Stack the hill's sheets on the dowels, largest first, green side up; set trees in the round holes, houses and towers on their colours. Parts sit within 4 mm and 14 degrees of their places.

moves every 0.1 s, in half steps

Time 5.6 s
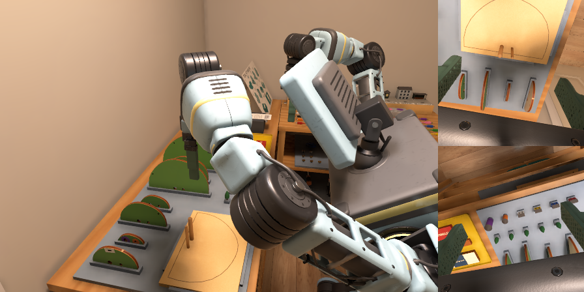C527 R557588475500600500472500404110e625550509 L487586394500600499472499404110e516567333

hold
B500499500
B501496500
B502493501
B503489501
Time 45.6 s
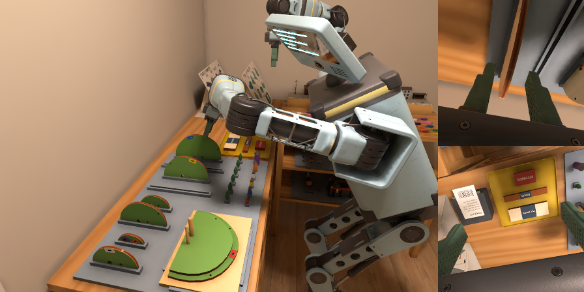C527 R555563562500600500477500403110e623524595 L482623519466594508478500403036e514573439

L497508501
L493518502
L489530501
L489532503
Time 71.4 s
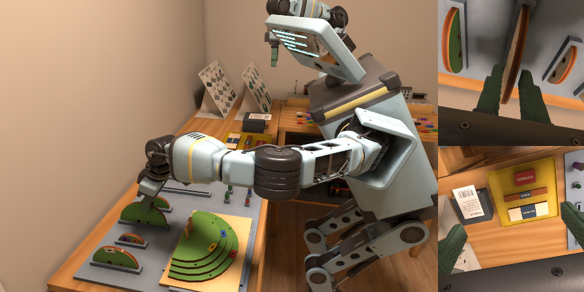C527 R555563562500600500477500403110e623524595 L442637419466594508478500403020e527580376

hold
hold
hold
L500498500
L500488500
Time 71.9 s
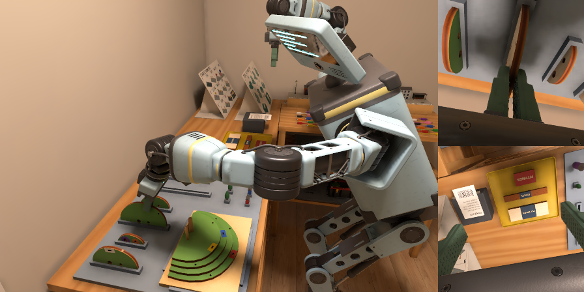C527 R555563562500600500477500403110e623524595 L442637419466594508478500403007e527580376

L500474500
L503466499499502502500
L503464497497504503500
L506472494492510506500
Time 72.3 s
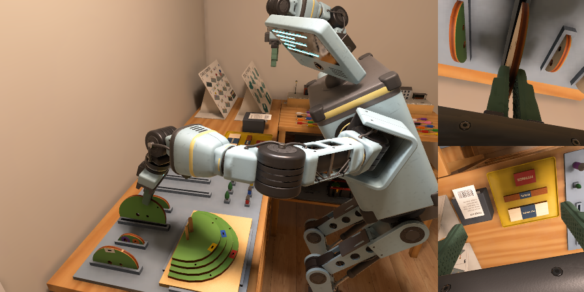C527 R555563562500600500477500403110e623524595 L442630419465593507476498403007e527578376

L509482490488516511500
L518488483485520514500
L524490478482524517500
L526490477482526517500
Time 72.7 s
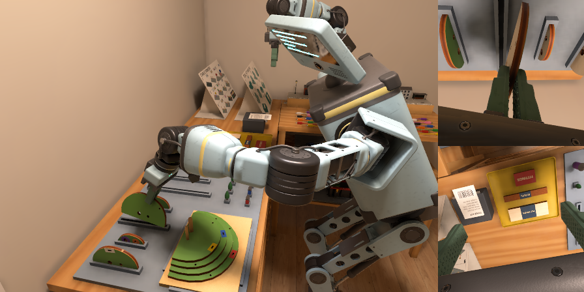C527 R555563562500600500477500403110e623524595 L446627415455589503461483409007e532577369

L528490477482528517500
L529492475481528519500
L529492475483526520500e544506459
L530492476486526519500
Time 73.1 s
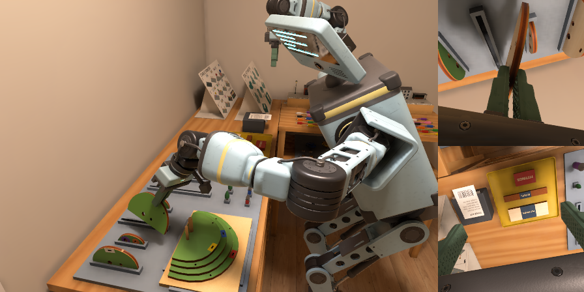C527 R555563562500600500477500403110e623524595 L452626410444583502449467420007e541579360

L530492476485526521500
L530496476485526521500
L528494477487526521500
L530492478487526523500
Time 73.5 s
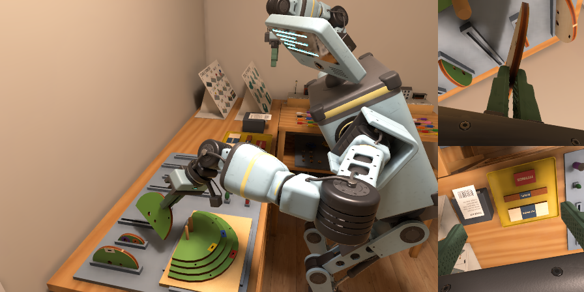C527 R555563562500600500477500403110e623524595 L458624405433574506441451436007e553584351

L530492478487526523500
L529494480488526524500
L529496482488526526500
L531496482488524526500
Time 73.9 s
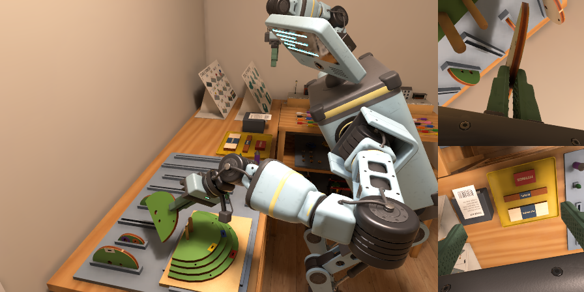C527 R555563562500600500477500403110e623524595 L465623401422561513441435453007e567591345

L531496482488524526500
L531496482490524526500
L530496484490524526500
L530498484490524526500
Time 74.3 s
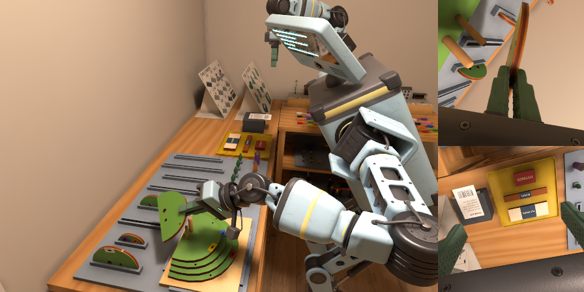C527 R555563562500600500477500403110e623524595 L472622397414545525449419471007e582597341

L530498484490522526500e564526497
L529500486491522529500e561524500
L529502488491522529500
L529506486489522528500
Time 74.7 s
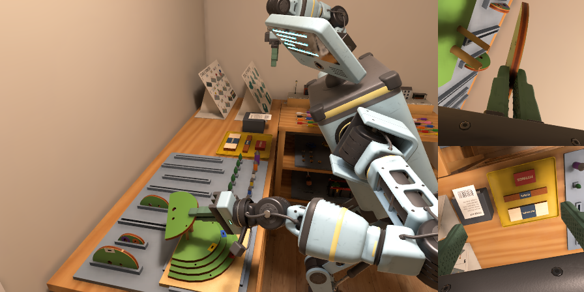C527 R555563562500600500477500403110e623524595 L478622394412530535462409483007e595601341

L529506488489520528500
L526508491489520528500
L523508493489520530500
L519512493489520528500
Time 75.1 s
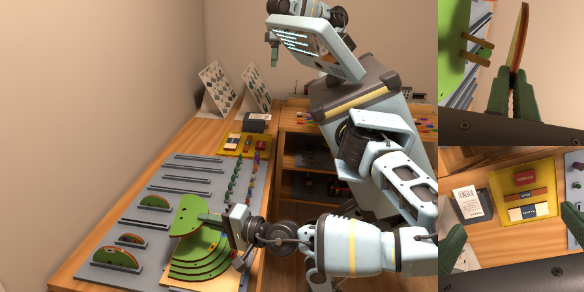C527 R555563562500600500477500403110e623524595 L484624392413513548484401497007e602597340

L516514497490518524500
L511514499494512519500
L506514500496506511500
L502516501498504506500
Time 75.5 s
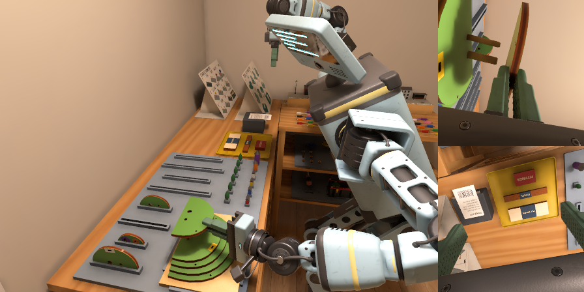C527 R555563562500600500477500403110e623524595 L486627391416505555496400503007e601597340

L500516500
L498510499
hold
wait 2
L500502500
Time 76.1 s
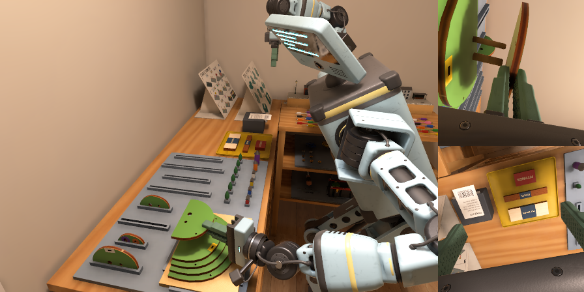C527 R555563562500600500477500403110e623524595 L486629391417505555496400503007e600597340

L500504500
L500508500
L500510500
L500510500
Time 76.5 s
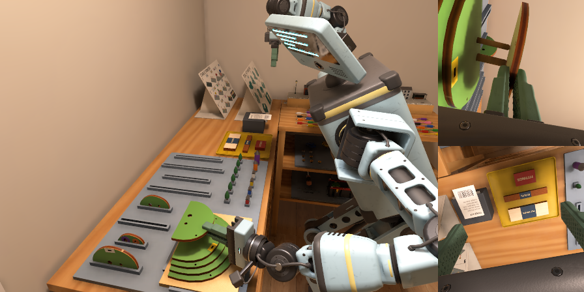C527 R555563562500600500477500403110e623524595 L486630391417505555496400503007e600598340

L502510501
L502512501
L500512500
L500512500
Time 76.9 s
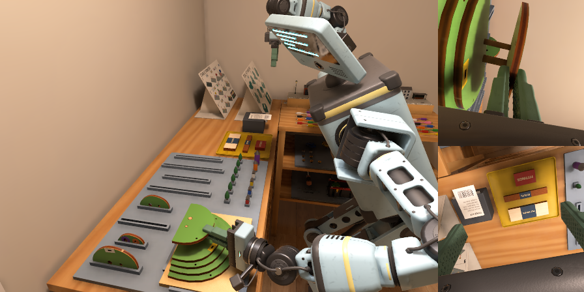C527 R555563562500600500477500403110e623524595 L486633391417505555496400502007e599599340

L500512500
L500512500
L500510500
L500510500
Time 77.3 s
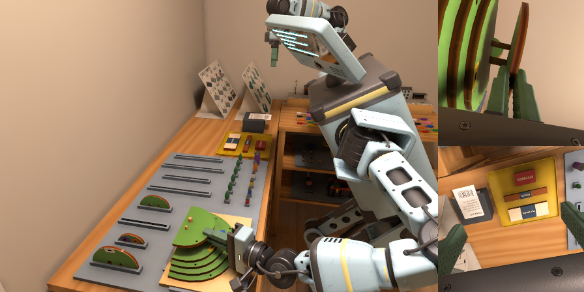C527 R555563562500600500477500403110e623524595 L486635391417505555496400503007e598599340

L500512500
L500510500
hold
hold
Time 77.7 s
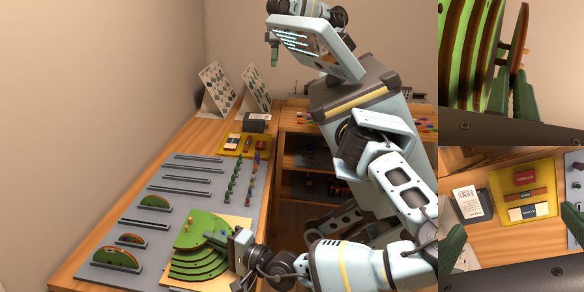C527 R555563562500600500477500403110e623524595 L486637391417505555496400502007e598600340

L500500500500500500513
hold
hold
hold
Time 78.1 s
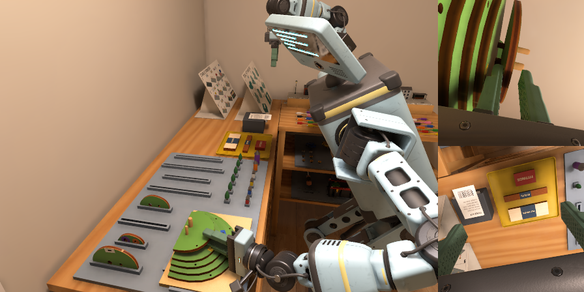C527 R555563562500600500477500403110e623524595 L486638391417505555496400502020e598600340

hold
L508500496
L518498489
L526496483500498500500
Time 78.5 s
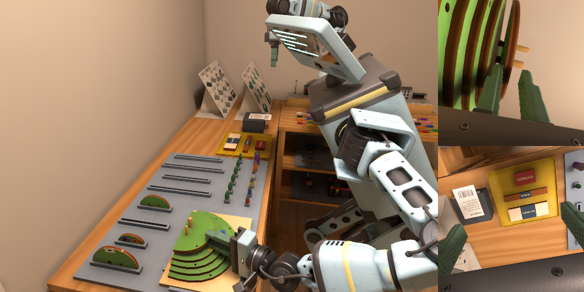C527 R555563562500600500477500403110e623524595 L489637390417505555496400503020e599599340

L529494480501498498500
L520488481504494493500
L507480483508490488516
L497470484512484483500
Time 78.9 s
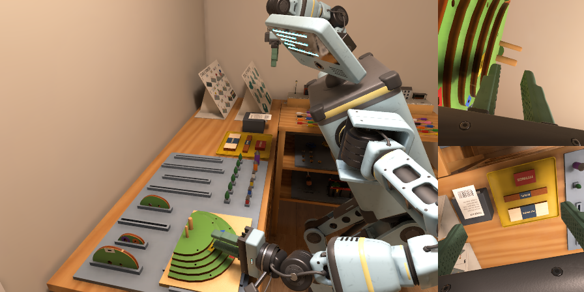C527 R555563562500600500477500403110e623524595 L492635386415508551491400499025e606597341

L491466482515480478500
L487466481516478476500
L483468482516478476500
L476472484516478476500
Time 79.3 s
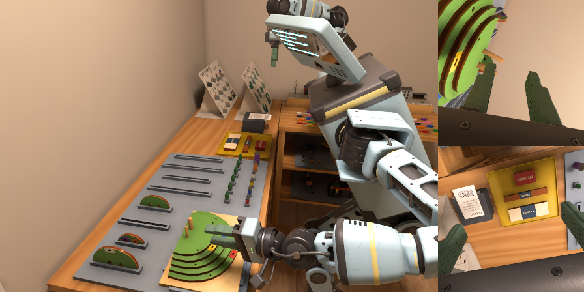C527 R555563562500600500477500403110e623524595 L489627382409520537473405483036e610595341

L469476486516478476500
L463480491516478476500
L461484492516478476500
L458488493517478474500
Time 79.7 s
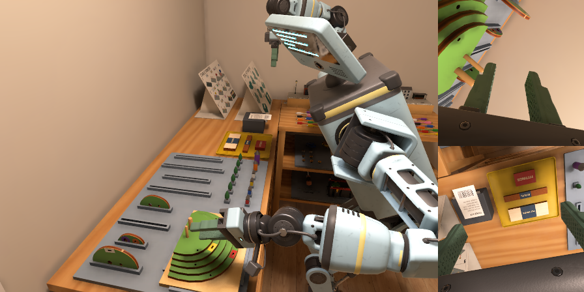C527 R555563562500600500477500403110e623524595 L481623380409533526460415467036e605602341

L456492493515478473500
L454494494514476475500
L451496495516476476500
L451498497516478476500
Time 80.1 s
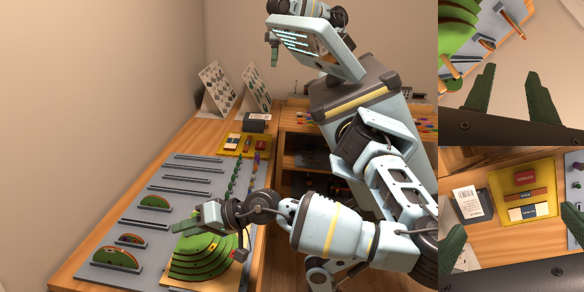C527 R555563562500600500477500403110e623524595 L472622379413546516452426452036e591599340

L453502498516478476500
L454506498516478476500
L454508500516478476500
L452510500514478475500
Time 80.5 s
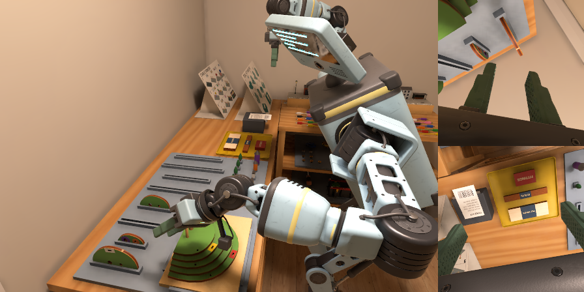C527 R555563562500600500477500403110e623524595 L461623378420560509449442436036e575594342

L452512500514476475500
L454512500516476476500
L456512501517478474500
Re502500501 L456514501517478474500e431470533
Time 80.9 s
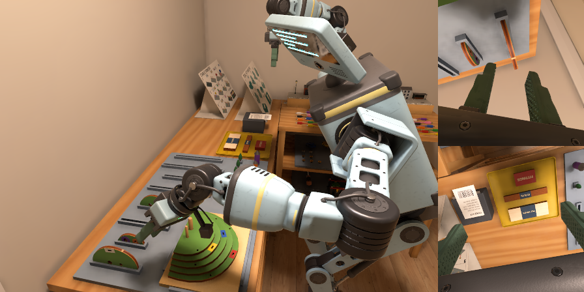C527 R555563562500600500477500403110e623524595 L450626378434575504453463420036e560588348

L455514503516478476500e429468539
L456512501513478477500
L460516502516478476500
L461518503516478476500
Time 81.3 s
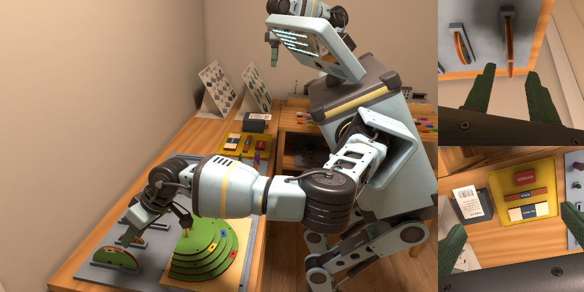C527 R555563562500600500477500403110e623524595 L441629379449586504462481409036e545583357

L463518503516478476500
L467518504513480477500
L475520505513480479500
L484518503512484483500
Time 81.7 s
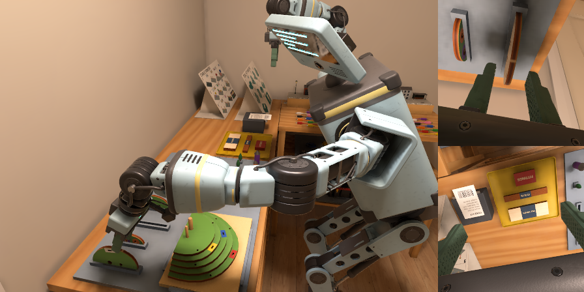C527 R555563562500600500477500403110e623524595 L434634380463593507474497403036e532582368

L491512501507490490500
L496506499
L500502500501498498500
L500500500
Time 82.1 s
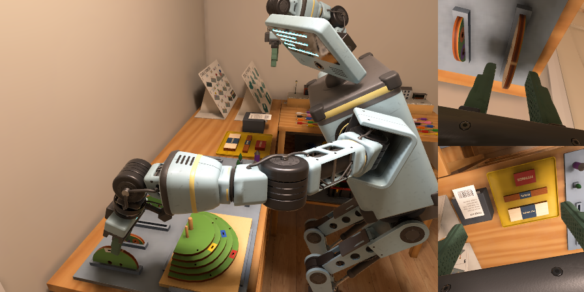C527 R555563562500600500477500403110e623524595 L434635380466594508477500403036e529583372

hold
hold
L498506499
L496512501
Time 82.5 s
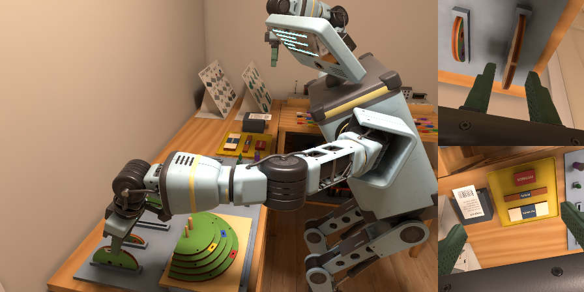C527 R555563562500600500477500403110e623524595 L433636380466594508478500403036e529583372

L491520501
L489526501
L492524500
L494516500
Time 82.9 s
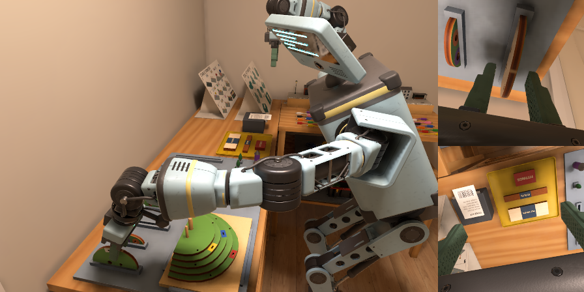C527 R555563562500600500477500403110e623524595 L432640380466594508478500403036e527585375

L497508501
hold
L500500500
L500500500500500500464
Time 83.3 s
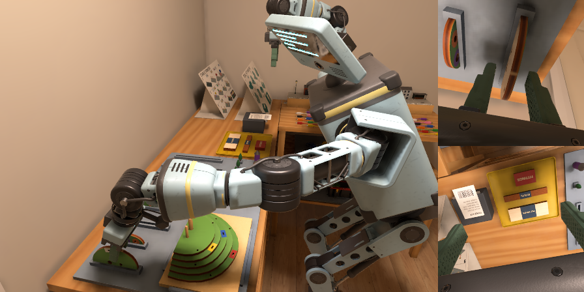C527 R555563562500600500477500403110e623524595 L431641380466594508478500403036e527586375

hold
L500500500
hold
hold
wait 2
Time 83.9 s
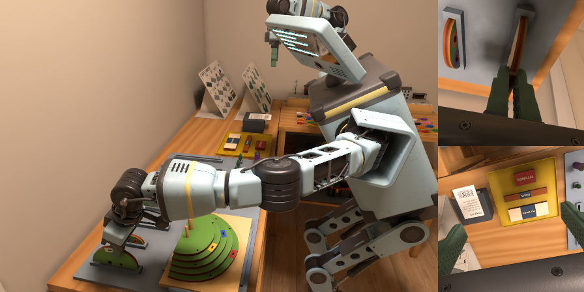C527 R555563562500600500477500403110e623524595 L431641380466594508477500403007e527586375

L500490500
L500478500
L500468500499500502500
L502464501497502501500e504480495
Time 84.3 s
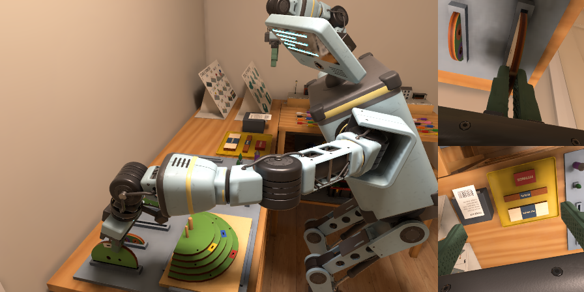C527 R555563562500600500477500403110e623524595 L431636380466594507477499403007e527584375

L506470500492508504500e512480489
L512480502489516507500e522484475
L523488501484520512500
L529486501481524513500
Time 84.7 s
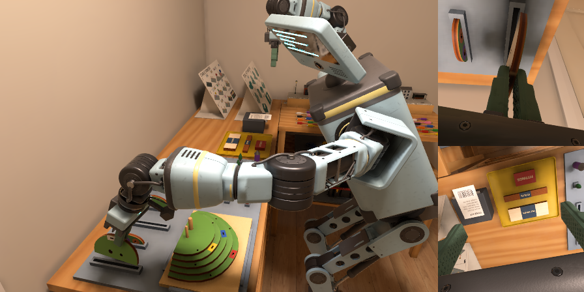C527 R555563562500600500477500403110e623524595 L435632381460592503466488407007e532581369

L535488502483528516500
L536490505483530516500
L538490506483528516500
L537492507484528518500
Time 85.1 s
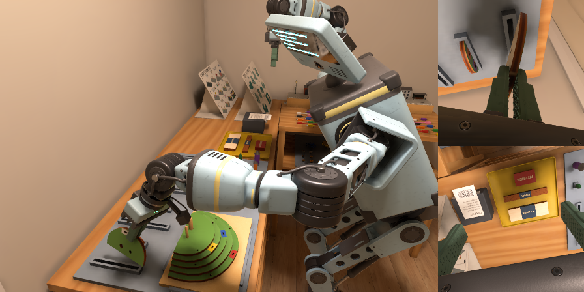C527 R555563562500600500477500403110e623524595 L443629382450586500450471419007e542581359

L539492508486528519500
L540492506486528519500
L537492507486528519500
L537492507487528521500
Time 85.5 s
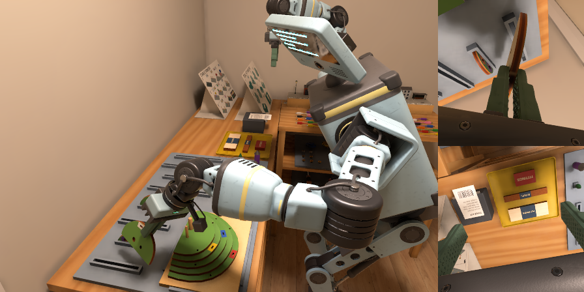C527 R555563562500600500477500403110e623524595 L451628383438578503440455434007e554585351

L537492509489528522500
L537492507489528522500
L535494509488528524500
L535494509490526524500
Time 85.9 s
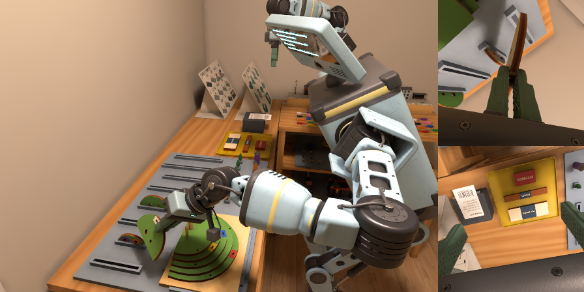C527 R555563562500600500477500403110e623524595 L459626385426567511437439452007e567591345

L535492509490526524500
L535492509490526526500
L532494510492524527500
L532494510492524527500e557528492
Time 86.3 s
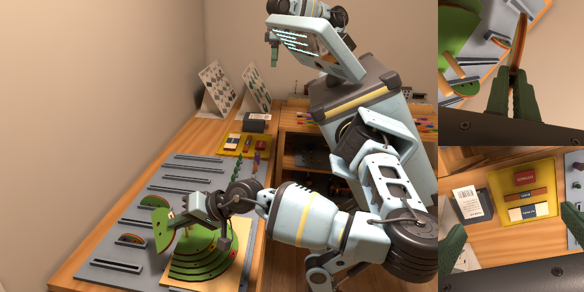C527 R555563562500600500477500403110e623524595 L466624387419554520442426466007e579596341

L532494510491524529500e556528494
L532494510491522529500e556524496
L532498510491522529500e551518499
L530498511491522529500
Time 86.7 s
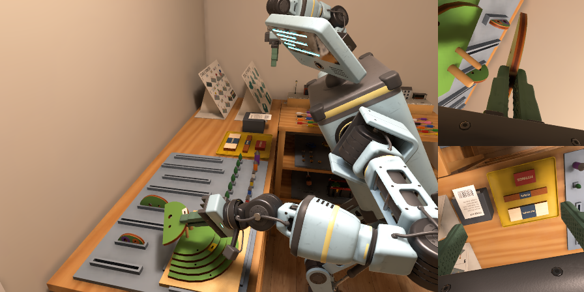C527 R555563562500600500477500403110e623524595 L474623389413536533457411483007e591601341

L529502509491522529500
L528504511491522529500
L524504510491520529500
L520506508492518527500
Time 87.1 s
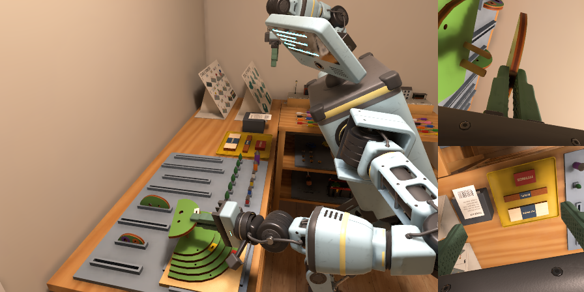C527 R555563562500600500477500403110e623524595 L480624391413520544475403494007e597597340

L517506507492516527500
L514508509492516527500
L513510506493514523500
L509514505495512515500
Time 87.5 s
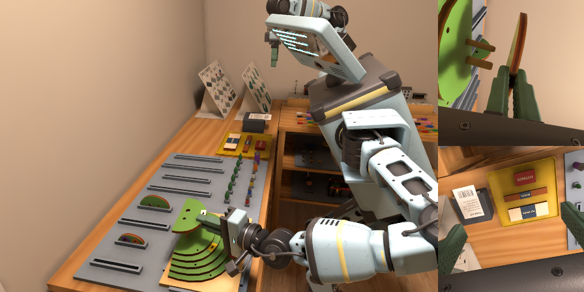C527 R555563562500600500477500403110e623524595 L482625393415508552491400501007e596591340

L505516504497508510500
L501518503
L500514500499500502500
L500508500
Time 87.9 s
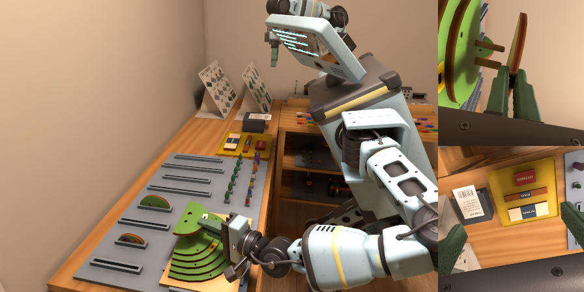C527 R555563562500600500477500403110e623524595 L483629393417505555496400503007e594591340

hold
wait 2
L501502498
L501508498500498500500
L500512500
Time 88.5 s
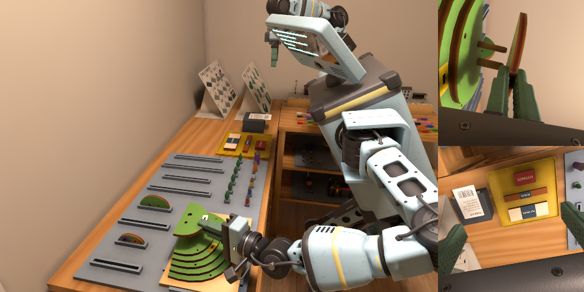C527 R555563562500600500477500403110e623524595 L483630393416505555496400503007e593592340

L500510500
L500510500
L500512500
L500512500
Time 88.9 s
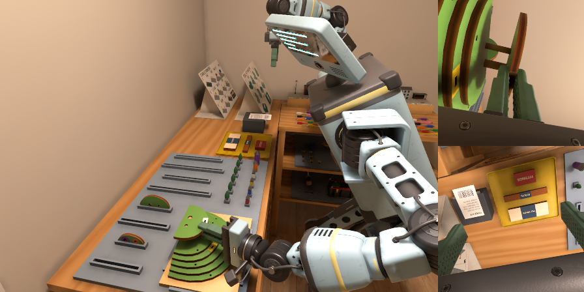C527 R555563562500600500477500403110e623524595 L483632393416505555496400503007e592592340

L500512500
L500512500
L500512500
L500510500
